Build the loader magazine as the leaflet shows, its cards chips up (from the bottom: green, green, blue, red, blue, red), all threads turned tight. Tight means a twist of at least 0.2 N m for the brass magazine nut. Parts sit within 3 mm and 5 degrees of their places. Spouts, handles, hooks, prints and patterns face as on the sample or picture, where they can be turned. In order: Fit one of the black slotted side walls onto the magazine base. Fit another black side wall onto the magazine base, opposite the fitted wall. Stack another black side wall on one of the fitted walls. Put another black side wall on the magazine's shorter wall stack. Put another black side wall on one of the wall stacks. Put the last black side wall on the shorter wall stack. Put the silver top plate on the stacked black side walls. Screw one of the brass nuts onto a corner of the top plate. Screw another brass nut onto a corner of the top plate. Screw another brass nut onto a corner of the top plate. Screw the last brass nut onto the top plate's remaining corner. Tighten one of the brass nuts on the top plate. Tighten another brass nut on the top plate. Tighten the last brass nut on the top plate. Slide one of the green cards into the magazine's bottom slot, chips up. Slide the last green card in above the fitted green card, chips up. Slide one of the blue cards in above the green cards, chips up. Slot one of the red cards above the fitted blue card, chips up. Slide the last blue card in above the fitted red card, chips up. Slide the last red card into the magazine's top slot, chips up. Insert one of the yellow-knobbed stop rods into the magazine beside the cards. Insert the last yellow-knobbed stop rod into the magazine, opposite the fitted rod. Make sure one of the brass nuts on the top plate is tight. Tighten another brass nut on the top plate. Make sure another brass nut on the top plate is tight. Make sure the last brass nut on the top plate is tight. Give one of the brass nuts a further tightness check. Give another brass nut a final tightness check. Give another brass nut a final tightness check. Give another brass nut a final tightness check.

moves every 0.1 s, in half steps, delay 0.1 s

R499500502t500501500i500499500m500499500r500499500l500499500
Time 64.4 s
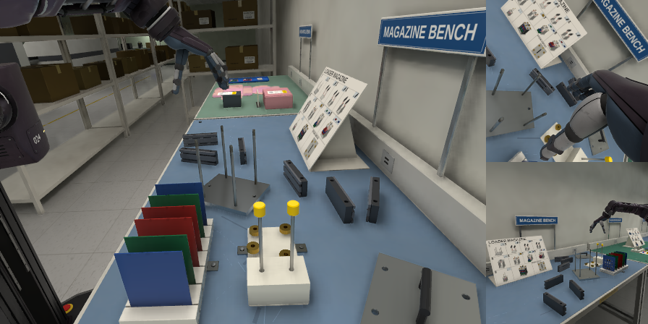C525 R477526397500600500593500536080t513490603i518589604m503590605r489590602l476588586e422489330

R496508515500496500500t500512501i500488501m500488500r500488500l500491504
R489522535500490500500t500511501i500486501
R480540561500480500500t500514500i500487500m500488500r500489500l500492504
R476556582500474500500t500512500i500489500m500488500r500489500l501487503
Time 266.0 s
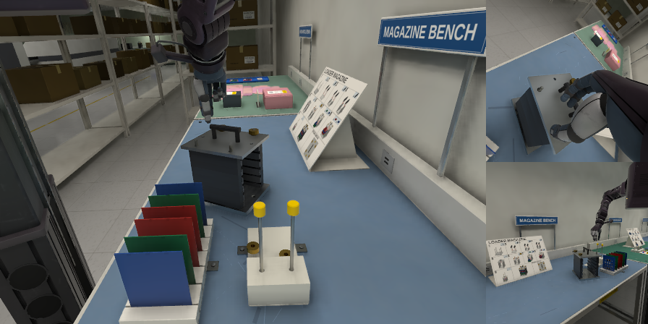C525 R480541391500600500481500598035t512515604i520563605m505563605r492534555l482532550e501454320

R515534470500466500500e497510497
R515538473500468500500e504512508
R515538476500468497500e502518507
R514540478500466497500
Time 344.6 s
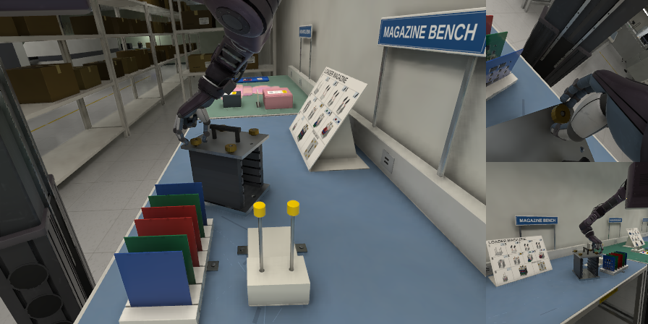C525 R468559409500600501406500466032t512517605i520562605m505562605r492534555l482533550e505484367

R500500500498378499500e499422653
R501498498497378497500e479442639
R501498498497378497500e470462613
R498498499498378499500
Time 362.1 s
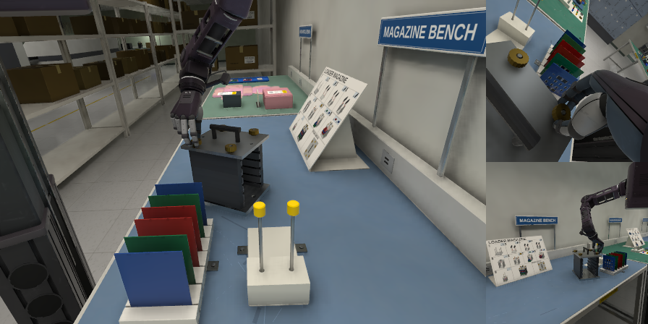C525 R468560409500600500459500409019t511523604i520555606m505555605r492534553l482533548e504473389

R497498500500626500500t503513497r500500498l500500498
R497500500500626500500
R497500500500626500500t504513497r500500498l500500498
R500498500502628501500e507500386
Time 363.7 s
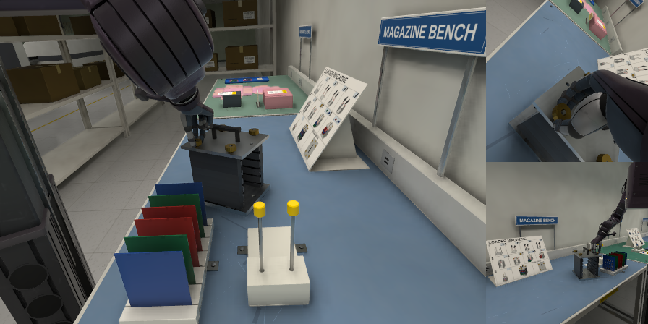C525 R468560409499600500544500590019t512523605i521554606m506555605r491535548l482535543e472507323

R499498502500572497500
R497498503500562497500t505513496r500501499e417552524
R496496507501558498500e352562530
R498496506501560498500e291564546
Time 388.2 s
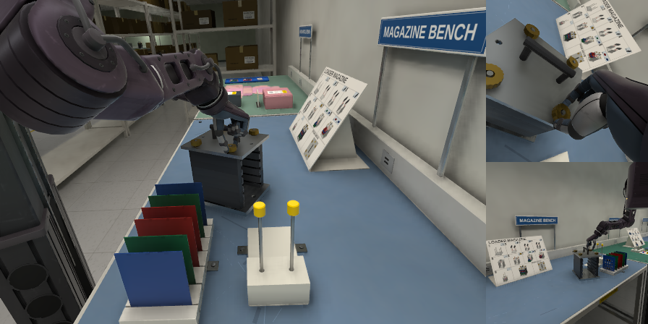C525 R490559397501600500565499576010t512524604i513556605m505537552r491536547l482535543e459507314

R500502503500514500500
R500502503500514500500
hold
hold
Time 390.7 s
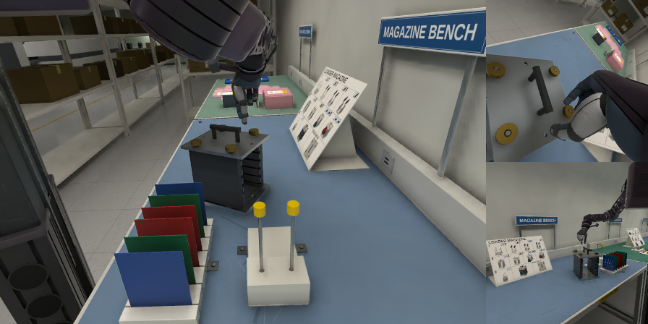C525 R500548413501600499465501593021t512516605i513562605m506537562r492534556l482532550e493495334

R525542558502418501500
R515548538501444498500e518508594
R506546518501472498500e507504553
R502534504
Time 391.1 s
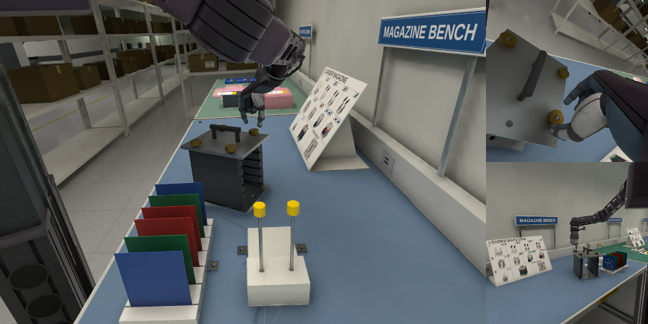C525 R504556423500600500425500566021t512516605i513562605m506537562r492534556l482532550e497497353

R498518499
hold
R497500500498500499500
hold
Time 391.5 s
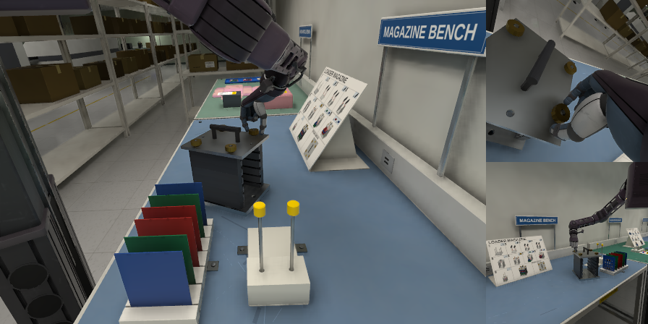C525 R505560423500600500424500565021t512516605i513562605m506537562r492534556l482532550e496497354

Rt500506500i500496500
hold
Rt500506500i500496500
Rt500505500i500496500
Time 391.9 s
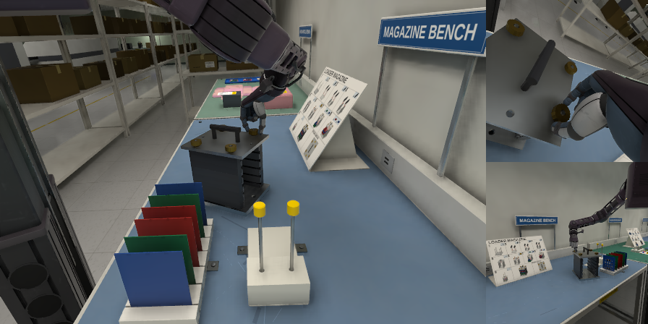C525 R505560423500600500424501565015t512520605i513559605m506537562r492534556l482532550e496497354

Rt500500499i500496500
Rt500502499i500499500
R497500500500502500500t501509498i501494499m500500499r500500499
R497500500500512500500t502515496i502488496m500500497r500500497l500500498
R497498500500526500500t502518495i502485495l501500498
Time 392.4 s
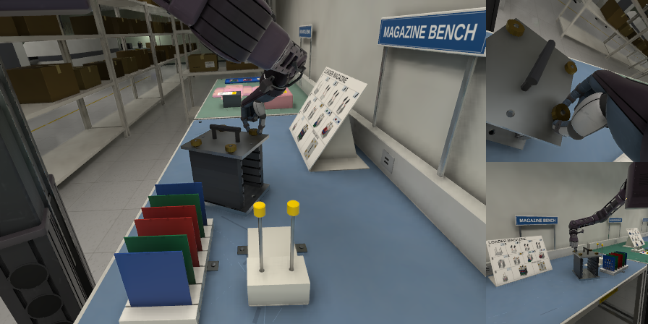C525 R505560423500600500426500567011t513522604i513557605m506537561r492534555l482532549e496497353

R497498500500542500500i502485495m500500497
R497498500500554500500m500500497r500500498l501501498
R497498500501554498500t503517495r500500498
R499498502501542498500m500500497r500500498l500500498
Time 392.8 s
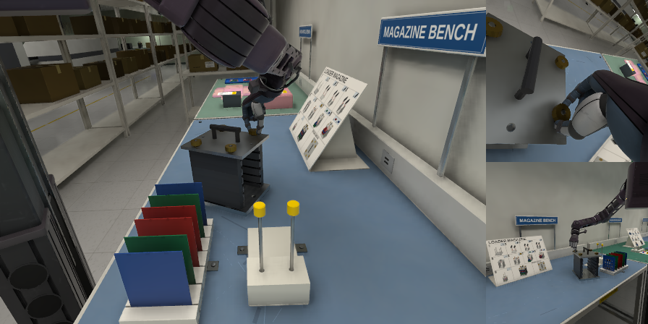C525 R504560423500600500449501586010t509523604i513556605m506537557r492534552l483533547e494498346

R499500502500524500500
R499500502500510500500t508517496m500500498r500500498l500500498
Rm500500498r500500498
R499498502
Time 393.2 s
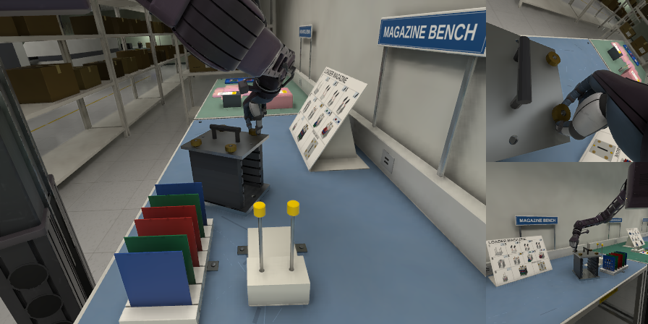C525 R504560423500600500459500591010t508523604i514556605m506537555r492534550l482533545e493499344

Rt509517495m500501498r500501498l500501499
hold
hold
R497498500
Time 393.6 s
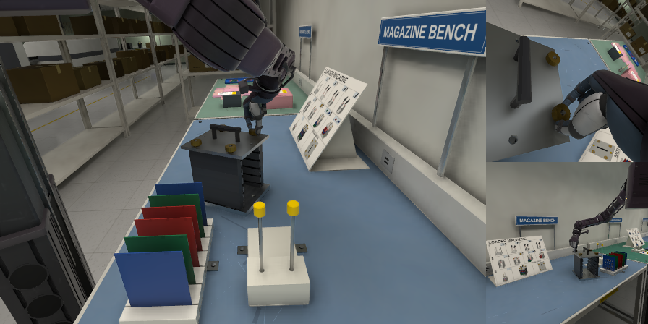C525 R505560423500600500458500591011t509523604i514556605m506538553r492535548l482534544e493499344

Rt510517495i501486496r499501499l500501499
hold
hold
Rt509527489i503476491r500501500
R497500500500502500500t509537481i506467483
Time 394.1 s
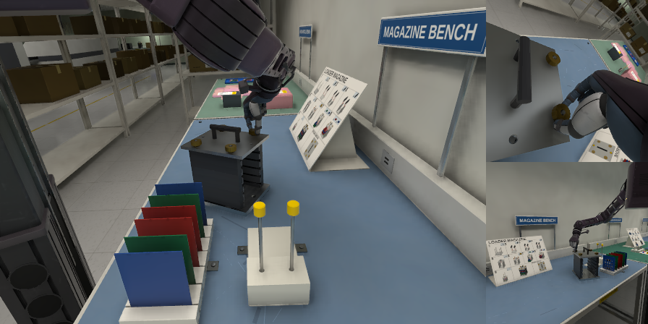C525 R505559423500600500458500591011t511523605i513557605m506538553r491535547l482535543e493499344

R497500500500506500500i507466482
R497498500500512500500t509538480i507465482
R497498500500516500500
R497498503500516500500
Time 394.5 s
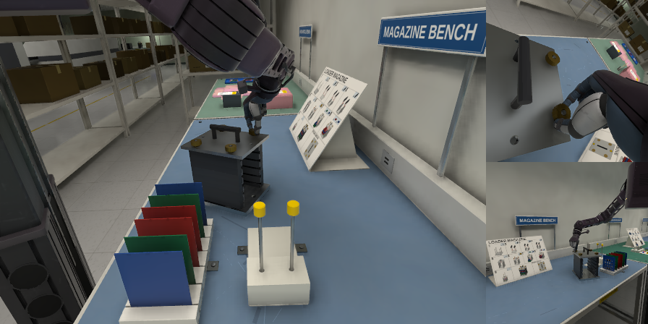C525 R504560423500600500462500593010t511524604i513556605m506538553r491536547l482535543e493499343

R497498503500512500500
hold
Rt512538479i506465481
hold
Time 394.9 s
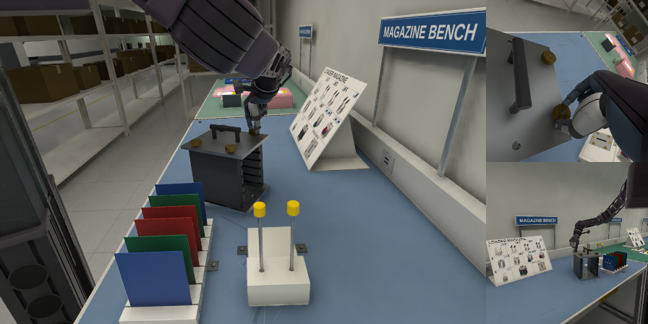C525 R504559423500600500468500595010t510524604i514556605m506538553r491536547l482535543e492499342

hold
R497498500500506500500
R497500500500510500500
R497500500500512500500
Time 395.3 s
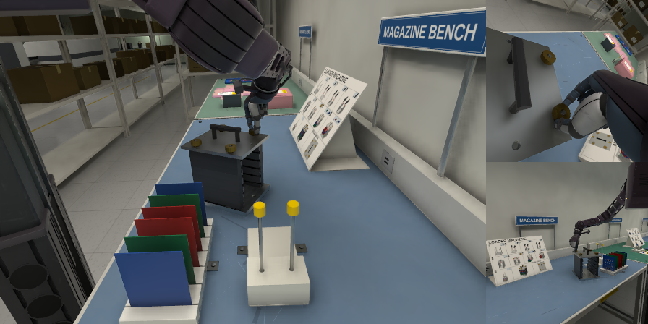C525 R505559423500600500470500595010t511524604i514556605m506538553r491536547l482535543e492499341

R496498502498512499500
hold
hold
hold
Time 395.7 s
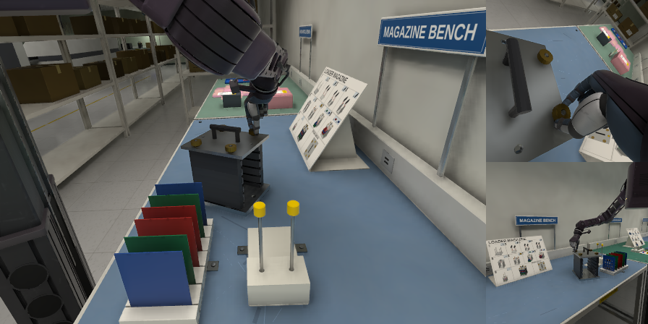C525 R504560423500600499475501597010t511524604i514556605m506538553r491536547l482535543e492499341

R497498500500506500500
R499500502500510500500t513538479
R499500502500512500500
R496498502501512498500
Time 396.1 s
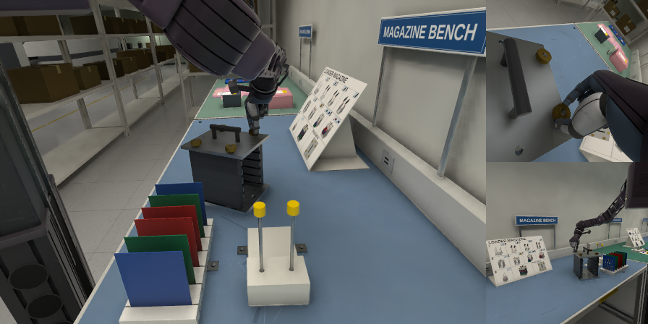C525 R505560423500600499479501598010t512524604i514556605m506538553r491536547l482535543e491500340

hold
hold
hold
R496500502500492500500t509530487i504472488
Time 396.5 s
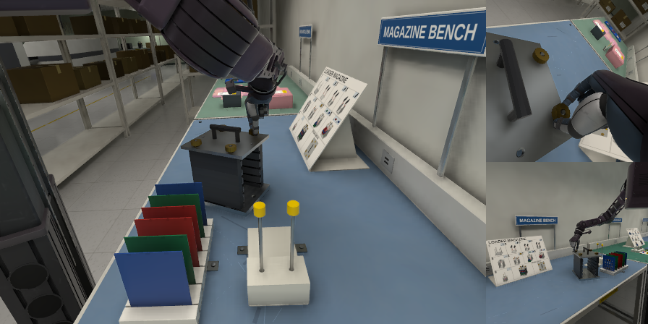C525 R505559423501600500482500598010t512524604i514556605m506538553r491536547l482535543e491500340

R496500502499482502500t504511497i501490497
R496498502499476502500t500499500i500501500
R496498502500476500500t500497500i500503500
R497500500500484500500t500496500i500505500
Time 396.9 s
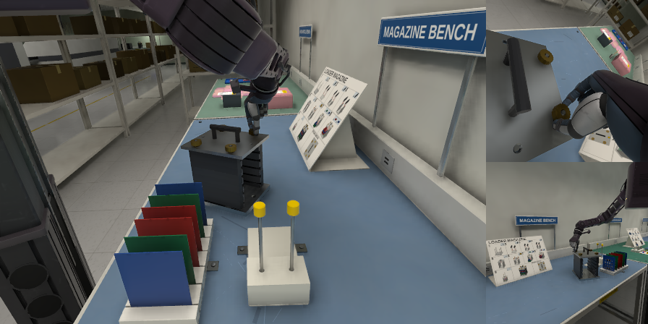C525 R504559423500600500469500595014t512521605i513558605m506538553r491536547l482535543e492499342

R497500500500492500500t501492499i500507500m500499504r500500501l500499503
Rt501494499i500503500m500500505r500498505
Rt500497500i499500500m500500505r500499504l501498505
Rt500501500m500500505l500500503
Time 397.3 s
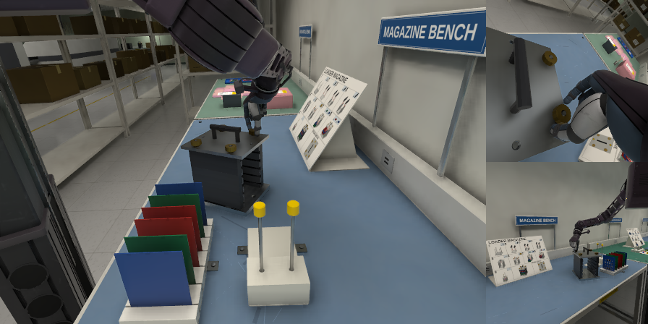C525 R504560423500600500466500594022t513515604i513563605m506537558r492534551l482534546e492499342

R499490502t500505500i500497500m500499504r500499504l501499504
R497472500t500501500i500501500m500499504r500500502l500500501
R485452508498490499500i500501500r500500502l500500501e517478496
R461440522498474499500r500500502l500500501
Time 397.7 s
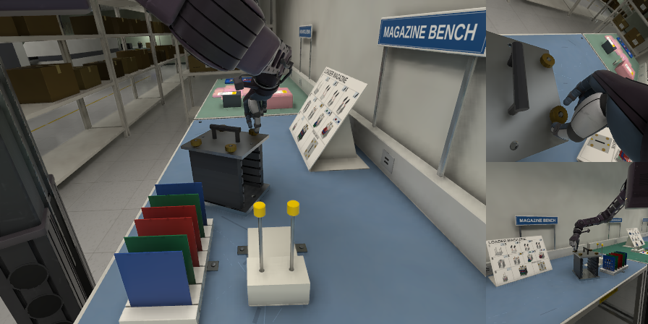C525 R504555423500600500465500594019t513517604i513562605m506536562r492534554l482533549e494497341

R430452540500454500500r500500501
R406478552500438500500r500499501
R404510552499438502500
R421536544500448500500
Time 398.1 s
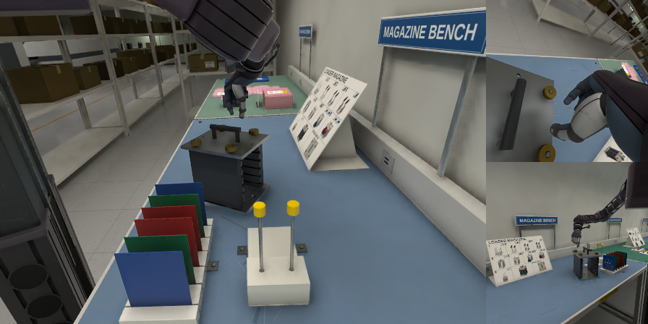C525 R489550431501600500435501576020t513516604i513563605m506536563r492534555l482533550e496497351

R447550529500466500500
R474550512500482500500
R490536502
hold
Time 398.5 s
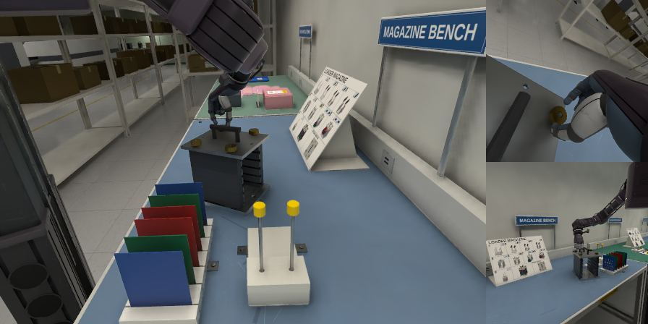C525 R482559435501600499424501565020t513516604i513563605m506536563r492533555l482533550e493501358

hold
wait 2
R499500502
R499500502t500505500i500496500
R499500504
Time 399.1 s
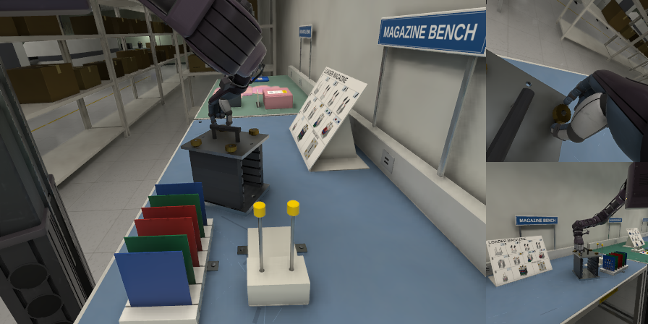C525 R483559435501600500424501565019t513517604i513562605m506536563r492533555l482533550e493502358

Ri500496500
Rt500504500i500496500
Rt500501500i500496500
Rt500499500i500499500
R499500502502506501500t500506499i501494499m500500499
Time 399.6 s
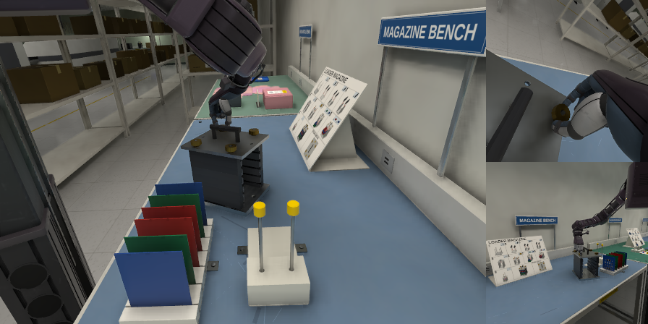C525 R483559435501600500424501565014t513520604i513558605m506536563r492533555l482533550e493502359

R499500502502518501500t501513497i502489497m500500497r500500498l501500498
R497500500500536500500t501517495i502484495
R497500500500552500500m500500497r500500497
R497500500500562500500i502484495m500500497l501500498
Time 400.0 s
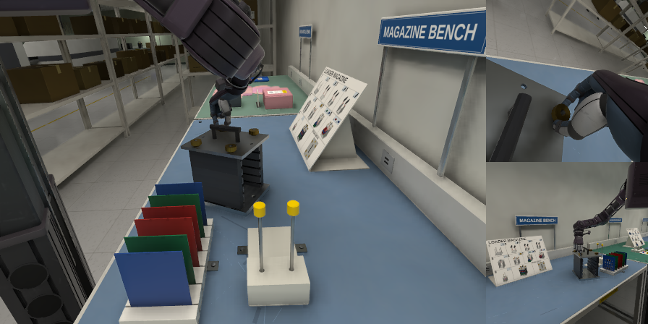C525 R483560435500600500438500579011t512523604i513556605m506536560r492533553l482533548e492503354

R499500502500568500500t503516496r500500498
R499500502500562500500m500500497r500500498l500500498
R499500502500550500500r500500498l500500498
R499500502500532500500
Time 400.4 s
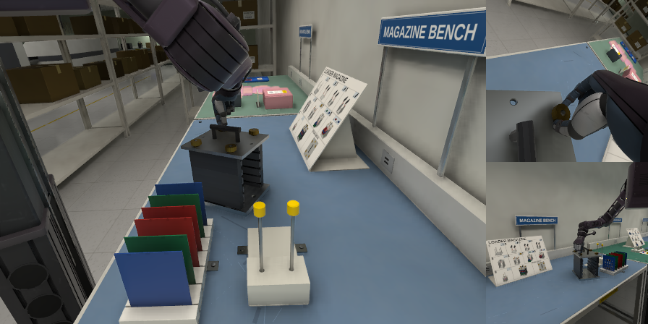C525 R483559435500600500473500596011t512522604i514556605m506536556r492533551l482533546e487506348

R499500502500516500500m500500498r500500498l500500498
hold
hold
R497500500500512500500t503516495i501485495m500501498r500501499l500501499
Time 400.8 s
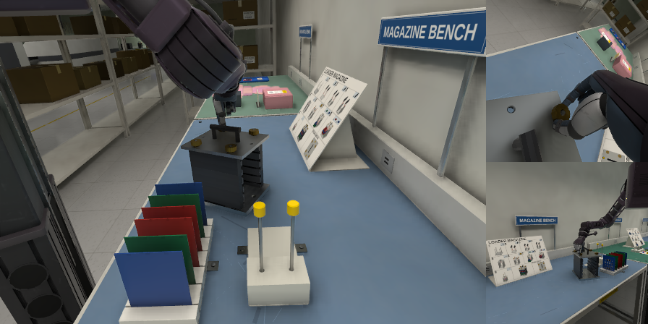C525 R483559435500600500480500598011t512522604i514556605m506536554r492533549l482533544e486507347

R497500500500526500500
R497500500498544499500
R499500502498556499500
R499500502500554500500r500501499l500501499
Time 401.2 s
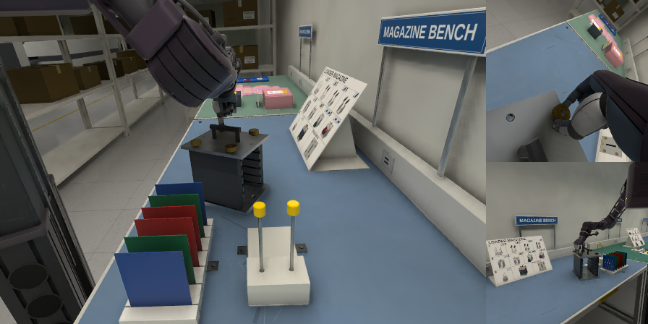C525 R483560435500600499504501600011t512523604i512556605m506537553r492534548l482534543e480512346

R496500502501542498500
R496500502501524498500
hold
Rt506516496r499501499
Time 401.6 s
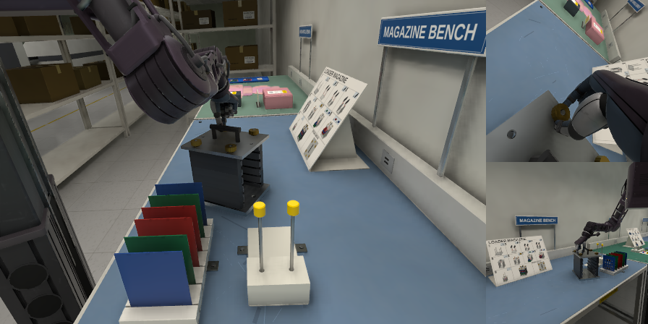C525 R483560435500600500524500597011t510523604i512556605m506537553r492535547l482535543e475515345

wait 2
Rt507525490i504476491m500500501r500501501l500500501
Rt508536482i507467483
R496500502500506500500i506466482
R495500503499512502500t509536481i506465481m500500499r500500499
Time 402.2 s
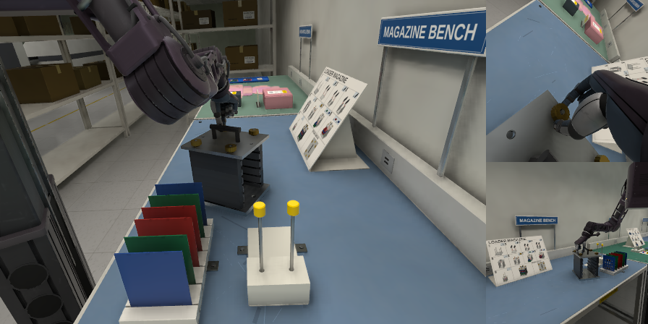C525 R483560435500600500523500597009t511524604i514555605m506537553r491536548l481535543e474515346

R495500503500516500500l501500499
R495500503500516500500
hold
hold
